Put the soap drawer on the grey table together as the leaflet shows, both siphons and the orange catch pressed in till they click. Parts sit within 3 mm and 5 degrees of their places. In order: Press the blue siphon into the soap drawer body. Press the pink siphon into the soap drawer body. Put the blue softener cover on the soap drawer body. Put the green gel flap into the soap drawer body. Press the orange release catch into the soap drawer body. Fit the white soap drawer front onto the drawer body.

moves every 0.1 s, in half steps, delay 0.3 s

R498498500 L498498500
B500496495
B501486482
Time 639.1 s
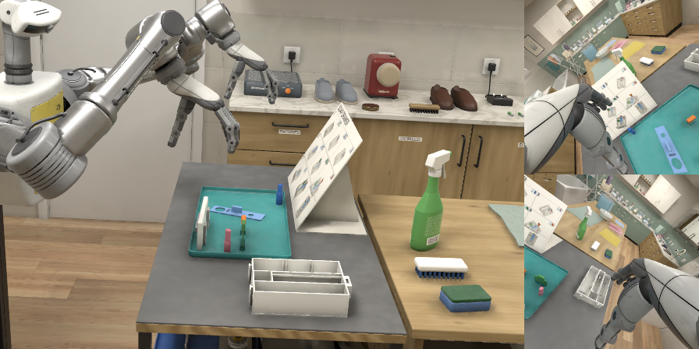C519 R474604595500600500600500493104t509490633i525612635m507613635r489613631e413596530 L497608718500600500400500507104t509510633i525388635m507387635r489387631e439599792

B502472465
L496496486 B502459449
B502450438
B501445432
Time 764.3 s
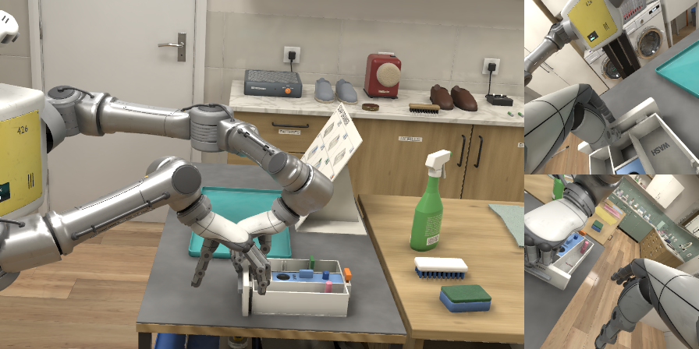C519 R492655543502600500600498496104t509490633i525612635m507613635r489613631e396623495 L500671588494600503600506503006t516465634i517434635m507451568r489453561e474611650

Li500501500m500501504r500500503
hold
Lt500499500m500500502r500500501
L497496503t499503500i499498500m500499502
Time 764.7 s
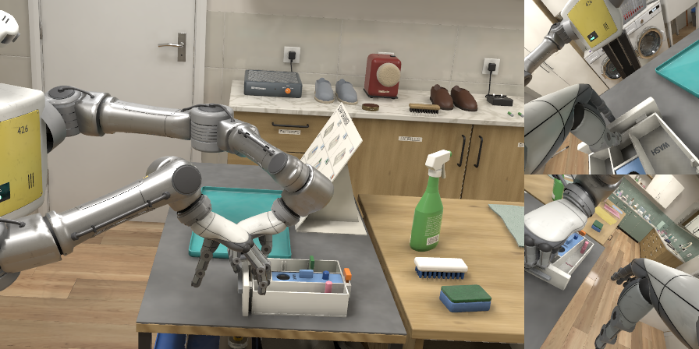C519 R492655543502600500600498496104t509490633i525612635m507613635r489613631e396623495 L500671588493600503600506503010t515468634i517431635m507453575r489457570e474611650

L497484503t499506500i499494500
L496468501t499509500i500491500
L489440502t499507500
L483418502e498456501
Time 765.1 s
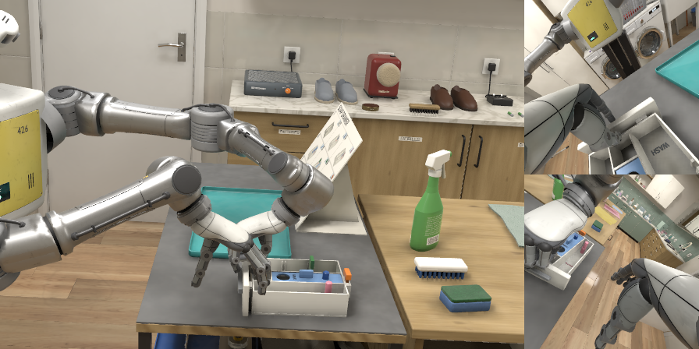C519 R492655543502600500600498496104t509490633i525612635m507613635r489613631e396623495 L500671589493600503600506503010t515469634i516430635m507454579r489456571e474611650

L467406500e497446512
L453410499t500501500e498450518
L451424500
L457438500
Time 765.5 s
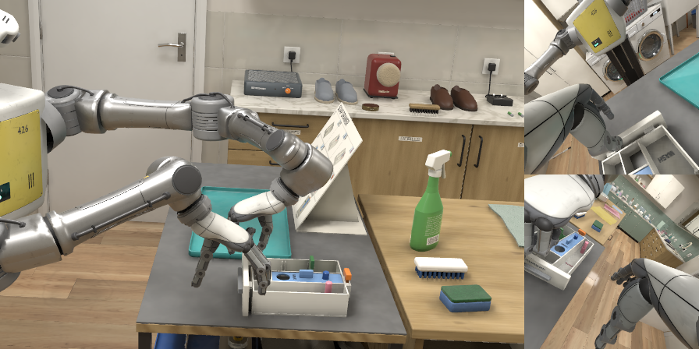C519 R493655543502600500600498496104t509490633i525612635m507613635r489613631e396623495 L498658588494600503600506503023t514476634i517422635m507453580r489456571e475605652

L469458499
L480474499
hold
hold
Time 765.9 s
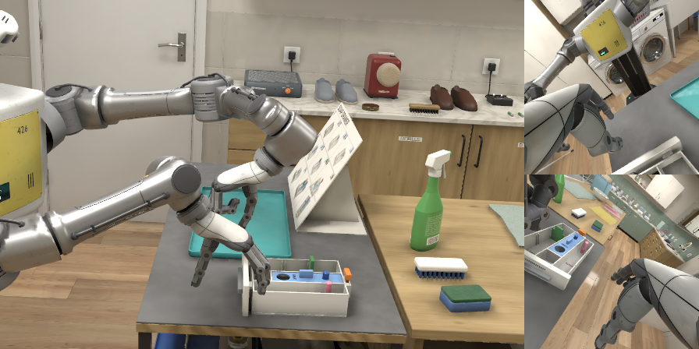C519 R492655543502600500600498496104t509490633i525612635m507613635r489613631e396623495 L489643588494600503600506503023t514477634i517422635m507453580r489456571e475595657

L497498503
hold
L498498501
hold
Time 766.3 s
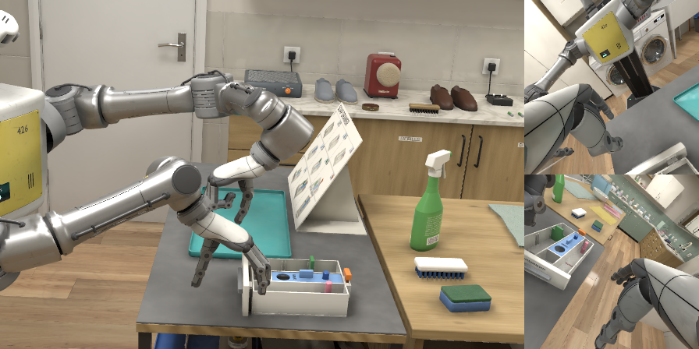C519 R492655543502600500600498496104t509490633i525612635m507613635r489613631e396623495 L488641588494600503600506503023t514477634i517422635m507453580r489456571e474594658

hold
hold
hold
hold
hold
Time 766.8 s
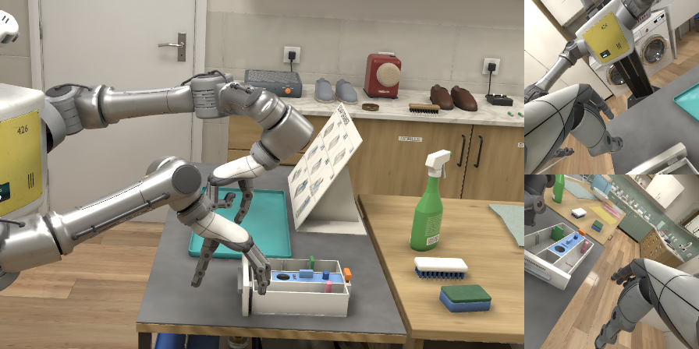C519 R492655543502600500600498496104t509490633i525612635m507613635r489613631e396623495 L488641588494600503600506503023t514477634i517422635m507453580r489456571e474594658

hold
hold
hold
hold
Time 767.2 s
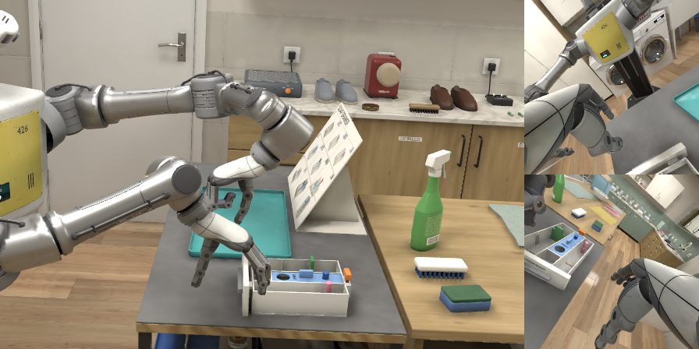C519 R492655543502600500600498496104t509490633i525612635m507613635r489613631e396623495 L488641588494600503600506503023t514477634i517422635m507453580r489456571e474594658

hold
hold
hold
hold
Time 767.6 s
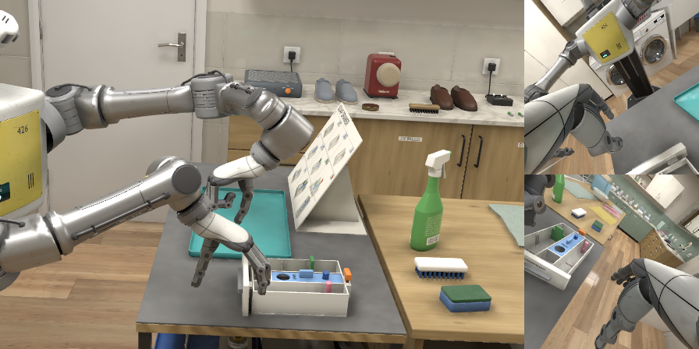C519 R492655543502600500600498496104t509490633i525612635m507613635r489613631e396623495 L488641588494600503600506503023t514477634i517422635m507453580r489456571e474594658

done
